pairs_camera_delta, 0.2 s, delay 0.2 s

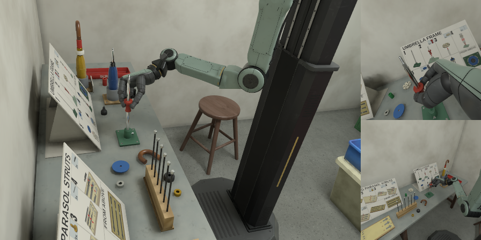R -196 -60 1122, -14 91 -38, -99 -13 3, 5, tips 20 37 148, 22 68 150, 8 54 76, -13 52 68. Base. Camera 757, 12 -82 -55

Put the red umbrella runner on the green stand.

position x=-9 y=+60 z=+41 rotation rx=+0.4 ry=+0.4 rz=+0.4 grip=-5 thumb thumb_x=+1 thumb_y=+14 thumb_z=-4 index index_x=+2 index_y=-10 index_z=-4 middle middle_x=+0 middle_y=+1 middle_z=-1 ring ring_x=+0 ring_y=+0 ring_z=-1 | base forward=+0 left=+0 turn_left=+0.0
